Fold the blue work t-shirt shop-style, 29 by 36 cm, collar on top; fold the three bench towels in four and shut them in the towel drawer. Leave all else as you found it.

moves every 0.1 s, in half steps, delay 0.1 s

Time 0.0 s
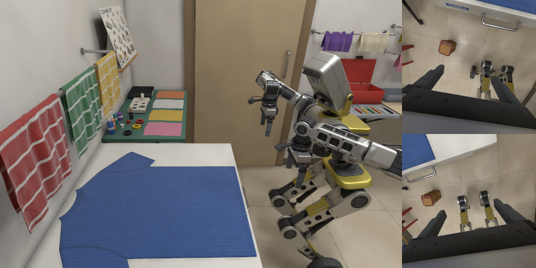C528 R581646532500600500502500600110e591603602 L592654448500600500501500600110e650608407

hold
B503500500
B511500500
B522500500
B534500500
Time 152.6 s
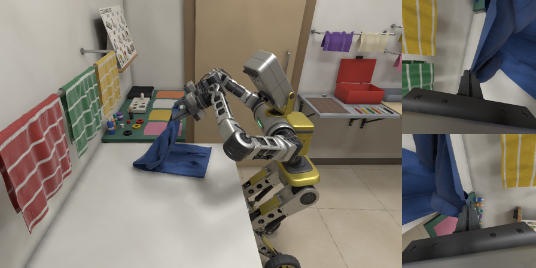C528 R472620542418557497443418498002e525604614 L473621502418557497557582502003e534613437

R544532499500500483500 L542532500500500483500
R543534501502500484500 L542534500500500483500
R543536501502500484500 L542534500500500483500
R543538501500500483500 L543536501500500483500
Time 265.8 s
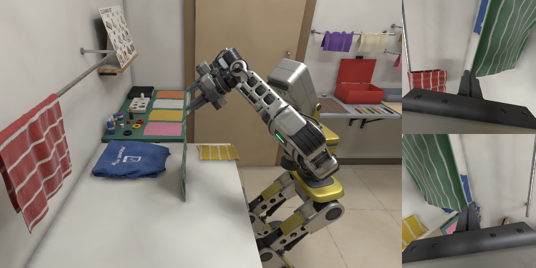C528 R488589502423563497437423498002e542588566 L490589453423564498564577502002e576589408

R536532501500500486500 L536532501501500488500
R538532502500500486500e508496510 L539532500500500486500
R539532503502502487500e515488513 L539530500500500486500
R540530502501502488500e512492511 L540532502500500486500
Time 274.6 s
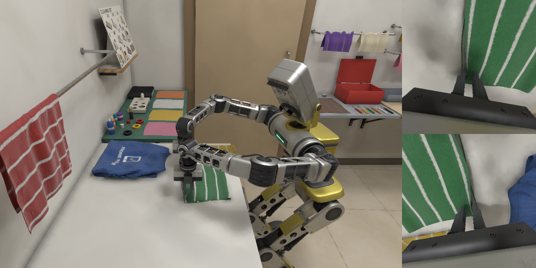C528 R484682503500600500400500497030e523626564 L489682454500600500600500503031e550623415

R474500499 L474500499
R482498497 L483498500
R494490498 L494490501
R500472500e504480498 L500472500e502480504
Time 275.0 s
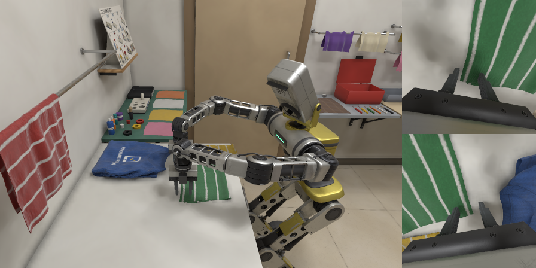C528 R479682503500600500400500497044e522626561 L485682454501600500600499503044e548624419

R500460500 L500460500
R500470500 L500472500
L500492500
R500500500
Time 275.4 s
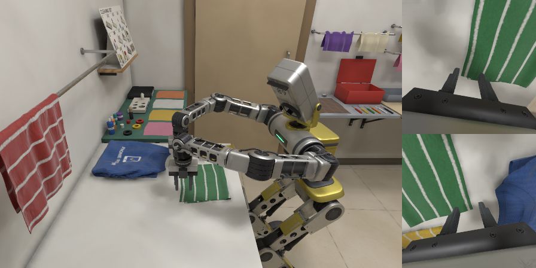C528 R479675503500600500400500497044e523623561 L485676454501600500600499503044e548621420

hold
R503500500500502500500 L500498500500498500500
R510498500499508502500 L500496500500492500500
R519492501499514502500 L501494498500486500500
R532486500499522504500 L501490498500478500500
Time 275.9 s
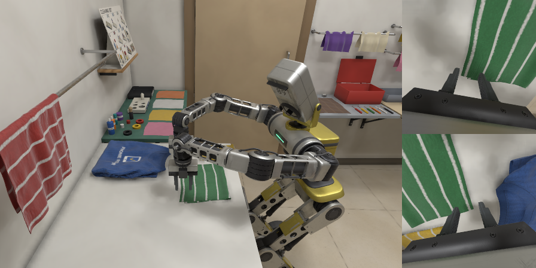C528 R481675503499600500400499501044e523622562 L485675454501600500600499507044e549620419

R541484497499530504497 L501488496500470500500
R545486492498534503500 L502488497499466502500
R543486491498534503500 L502488497499466502500
R544488489499532504500e509478511 L502490497500468500500
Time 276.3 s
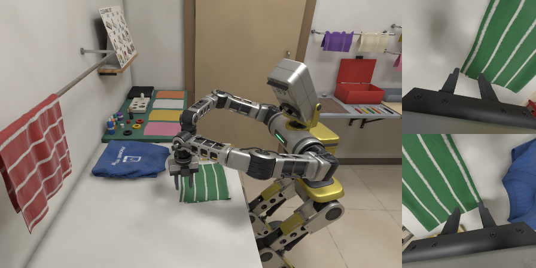C528 R488672502496600499402496520041e524620566 L486673453500600500597500526044e549619419

R542490488498532506500e509476509 L501494496500468500500e506490499
R544494487497532505500 L501496496500468500500
R542498486498534503497 L502496497500468500500
R543500481498534503500 L502500497500470500500
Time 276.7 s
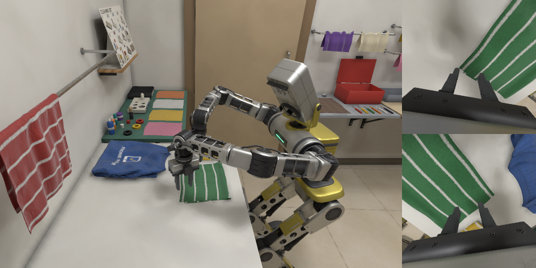C528 R498670500491600499410493543041e526615568 L486672453500600500587500549044e550617419

R545500478495532504500 L502502497500472500500
R546500473495532504500 L504502498500472500500
R543500469495534504496 L504502498500472500500
R543500464495534504500e505480469 L502502497500472500500
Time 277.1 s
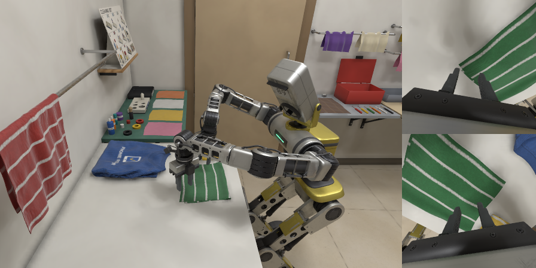C528 R507670495488599499424492564038e526613567 L487672452500600500574500567044e550617418

R542500461495532504500e505478465 L501502498500472500500e503492500
R539500459495532504500 L501502498500472500500
R532500459495532504500 L503502500500472500500
R527500458495532504500 L504504498500472500500
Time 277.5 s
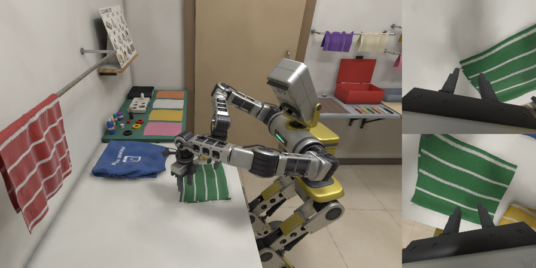C528 R516670487484599499442492581037e527609559 L487672452500600500558500581044e551616418

R522500455495532504500 L502504497502470501500
R518502449495530504500 L501504498502468501500
R518506444495528504497 L503508500501468498500
R515510440494526505500e514496439 L503510500501468498500
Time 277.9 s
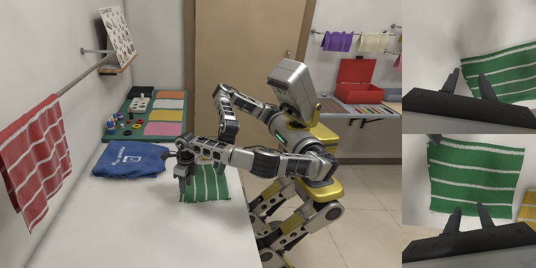C528 R521670477481598499463494593037e528607548 L488673451500600500538500592044e551616416

R512512438492526504500e517498438 L503512500503466500500e502496497
R511512442492526504500 L501512498502466501500
R510514448495526504500 L501514498500468500500
R507516459495524504500 L503518500501472498500
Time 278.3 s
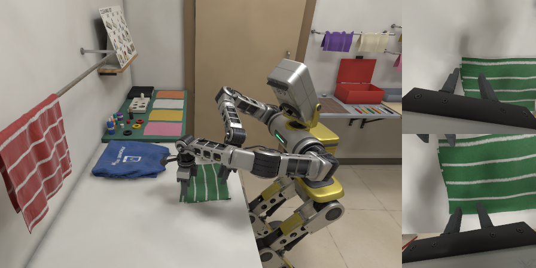C528 R524673464478598499483497599034e531607535 L488675451500600501514499599044e552616416

R505518469495518504500 L503520500503476500500
R503522478496510502500 L503522500502486501500
R502526484 L501524498
R501524491 L500522500
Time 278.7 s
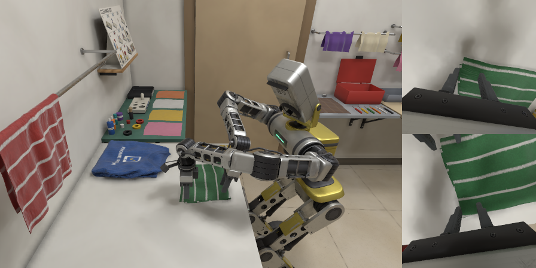C528 R526677456476597499497500600034e533609527 L489680451500600502497498600044e552618415

R501516496 L500516500
R500508497 L500508500
hold
hold
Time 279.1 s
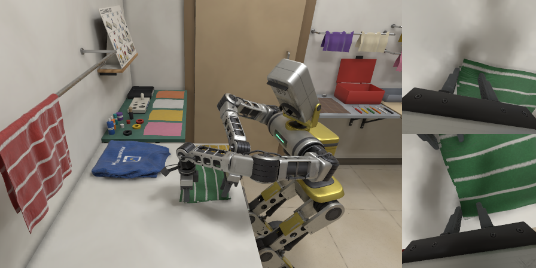C528 R526680455476597499497500600034e533611525 L489683451500600502497498600044e551619414

hold
R502504501 L500502500
R500508503
R500514503 L502506501
R500516503 L500506503
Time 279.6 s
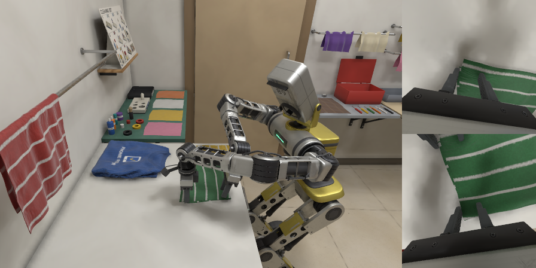C528 R526681455476597499497500600034e533612525 L489684451500600502497498600044e551619414

R500514503 L499508502
R499510502 L500506500
R500508500 L500506500
R501506498 L500506500
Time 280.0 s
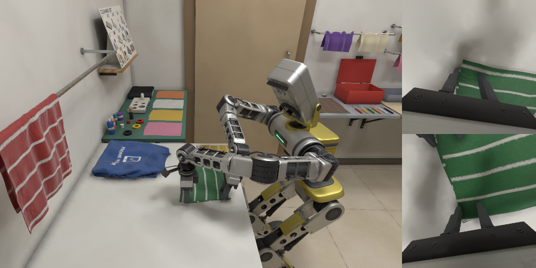C528 R526684456476597499497500600034e532613525 L489685451500600502497498600044e551620414

R500506500 L500506500
R500508500 L500504500
L500506500
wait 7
R500508500501500498497 L500506500501500498496
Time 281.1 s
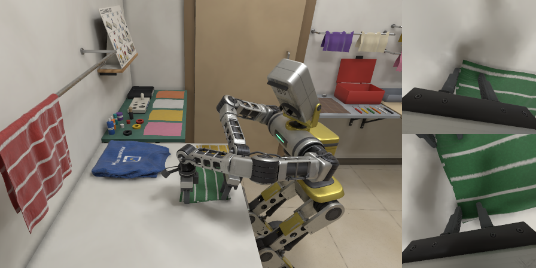C528 R526685455475597499497501600034e532613525 L489686451499600502497498600044e551621414

L500506503
R500508503501500498497 L499506504498500499492
L501506506
R501508506502500501497 L501506506501502498490
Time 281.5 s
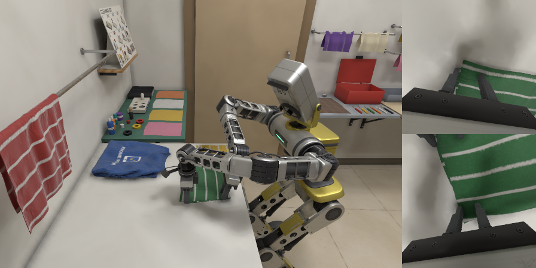C528 R526685455476597499497501600028e532613525 L489686452500600502497498600036e551621415

L501506506501502498496
R500508507501500498497 L501506506500500500493
Re500496503 L500506507
R499508504501500498497 L501506506500500500496
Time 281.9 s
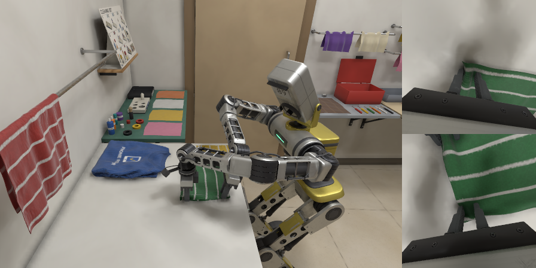C528 R526685456476597499497501600023e532613526 L489686453499600502497498600027e550621415

R498508506 L501506506
R500508507503500500496 L499506504500500497496
R500508507 L500506507
R498508506502500501497 L500506507500500500496
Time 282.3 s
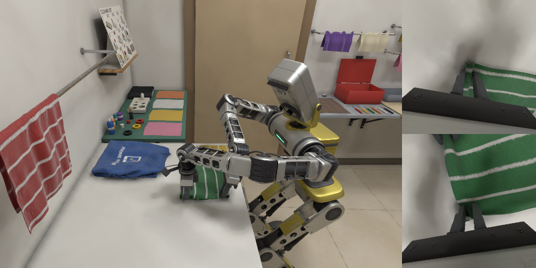C528 R526685457476597499497501600017e532612527 L489686454500600502497498600019e550621416

R498508506 L501506506e499494504
R500508507501500498493 L501506506500500500493
R500508510501500498493 L499506509501502498493
R499508512503500500495 L499506509
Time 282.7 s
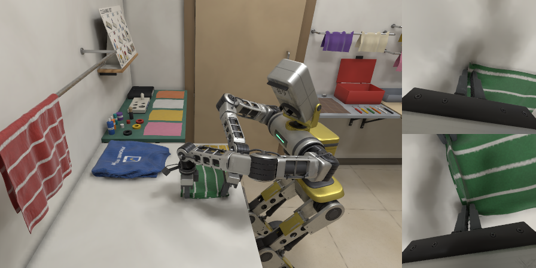C528 R526685458476597498497501600006e532612528 L489686455500600502497498600009e550620417

L500506507
hold
hold
L500504503498500499500
R499500504 L500498503
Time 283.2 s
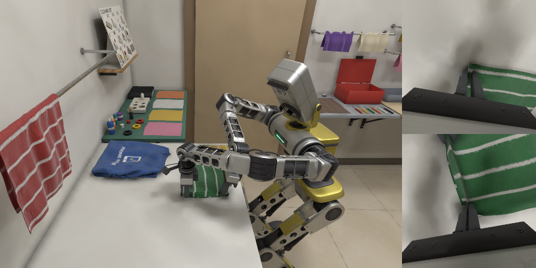C528 R526685459476597499497500600002e532612528 L489686456500600502497498600009e550620417

R498492506 L500490503500500500500
R500482507 L500480507
R500474510 L499474512
R500472514 L498472516
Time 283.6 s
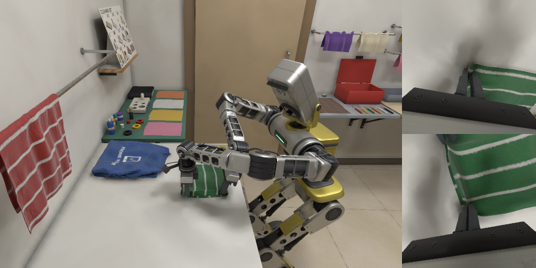C528 R526683460476597500497500600002e532611529 L489683457500600502497498600009e550619418

R498474516 L500474514
R499484512 L500484510
hold
hold
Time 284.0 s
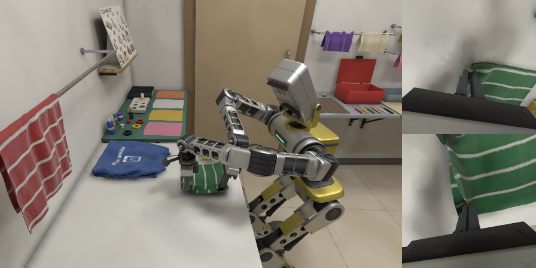C528 R525678463476597500497500600002e532608533 L489678459500600502497498600009e550617420

hold
hold
R499494502 L499494502
R499486504 L499486504
R499476512 L499476512497500500500
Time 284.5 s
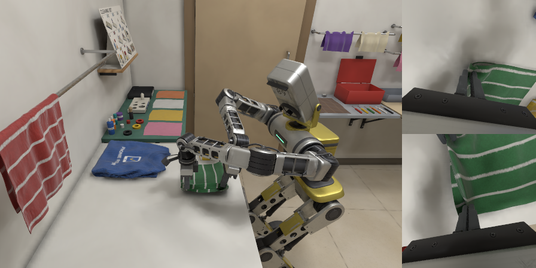C528 R525677463476597500497500600002e532608533 L488677460500600502497498600009e549617420

R499472519498500499500 L498472516
R498472523 L498472520497500500500
R499474526500500500500 L498474523498500499500
R499476529e504478530 L499474529e496484529
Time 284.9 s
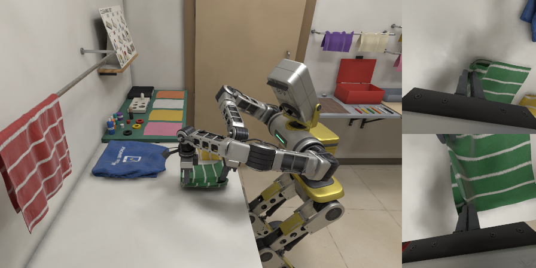C528 R525671467476597499497501600002e532605537 L488672464500600500497500600009e549615424

R499478533 L499476533
R496482537 L497482535
R496486537 L497488535
R498490538 L496490537
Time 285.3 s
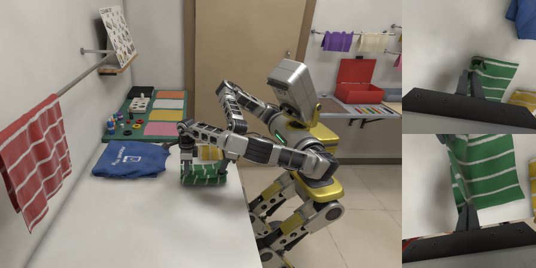C528 R525666474476597499497501600002e532602545 L488667471500600500497500600009e548612430

R498494538 L497494539
R497500539 L498500538
R498506538 L499508536
R497516535 L497516535
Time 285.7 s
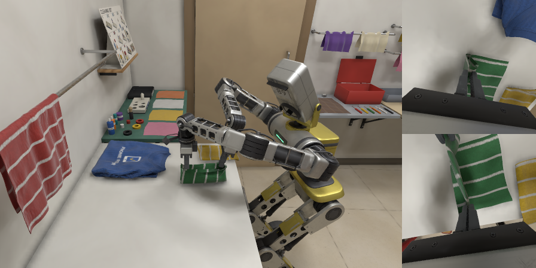C528 R524666483476597499497500600002e531601553 L487666479500600500497500600009e546613437

R497524535 L496522534
R498526530 L498526528
R499526522 L498526523
R498526516e498504513 L497526518
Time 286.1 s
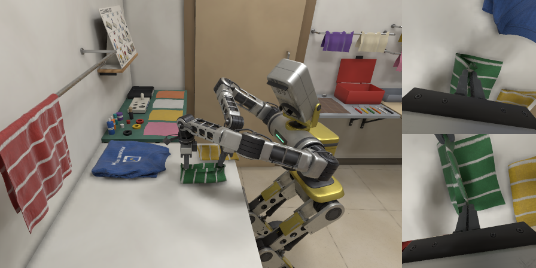C528 R524670489476597499497500600002e530603560 L487671486500600500497500600009e545616442

R498526516 L498528516
R498524513 L499526512e498506510
R499526512 L499524509
R499522509 L497522508
